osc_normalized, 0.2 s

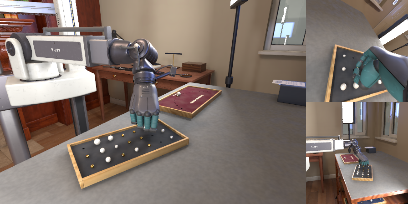R 618 205 24, -4 3 -100, 84 -53 -5, 0, tips 18 38 104, 20 54 103, 6 34 79, -8 29 72, -17 31 64. Camera 998 -50 282, -77 53 -34, 57 82 -2

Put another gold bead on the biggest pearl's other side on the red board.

[-0.002, 0.003, 0.020, 0.000, 0.000, 0.000, 1.00, 0.000, 0.000, 0.000, 0.000, 0.000, 0.000, 0.000, 0.000, 0.000, 0.001, 0.000, -0.008, 0.000, 0.000, 0.000]
